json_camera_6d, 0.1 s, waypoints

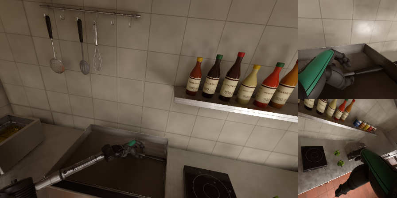R 272 61 188, -5 87 48, 81 -25 53, 96, tips 15 -12 123, 21 106 124, 4 106 125, -13 107 122, -28 104 102. L -44 317 829, 63 66 41, -18 64 -75, 29, tips 15 -24 124, 24 -67 125, 7 -69 125, -10 -40 66, -22 -39 59. Camera 874, 10 -88 -46
{"right": {"position": [0.272, 0.061, 0.188], "rotation": [-0.585, -0.419, 0.694, 0.810, -0.248, 0.532], "gripper": 0.096, "thumb": [0.015, -0.012, 0.123], "index": [0.021, 0.106, 0.124], "middle": [0.004, 0.106, 0.125], "ring": [-0.013, 0.107, 0.122], "little": [-0.028, 0.104, 0.102]}, "left": {"position": [-0.044, 0.317, 0.829], "rotation": [0.758, -0.394, -0.520, -0.183, 0.637, -0.749], "gripper": 0.029, "thumb": [0.015, -0.024, 0.124], "index": [0.024, -0.067, 0.125], "middle": [0.007, -0.069, 0.125], "ring": [-0.010, -0.040, 0.066], "little": [-0.022, -0.039, 0.059]}}

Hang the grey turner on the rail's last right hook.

{"right": {"position": [0.272, 0.061, 0.188], "rotation": [-0.585, -0.419, 0.694, 0.810, -0.248, 0.532], "gripper": 0.096, "thumb": [0.015, -0.012, 0.123], "index": [0.021, 0.106, 0.124], "middle": [0.004, 0.106, 0.125], "ring": [-0.013, 0.107, 0.122], "little": [-0.028, 0.104, 0.102]}, "left": {"position": [-0.045, 0.327, 0.835], "rotation": [0.753, -0.399, -0.523, -0.180, 0.640, -0.747], "gripper": 0.022, "thumb": [0.015, -0.028, 0.124], "index": [0.024, -0.063, 0.125], "middle": [0.007, -0.064, 0.125], "ring": [-0.010, -0.041, 0.066], "little": [-0.021, -0.039, 0.060]}}
